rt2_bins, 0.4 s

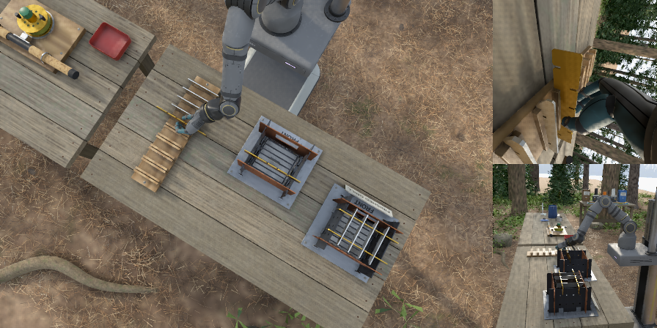R 543 -109 839, 0 -77 -64, 100 0 0, 16, tips 12 25 104, 18 54 105, 4 53 105. Base. Camera 695 235 1919, -12 -7 -99, -50 86 0

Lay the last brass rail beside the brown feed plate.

0 128 128 126 130 129 127 244 128 132 128 128 122 128 128 124 128 128 128 128
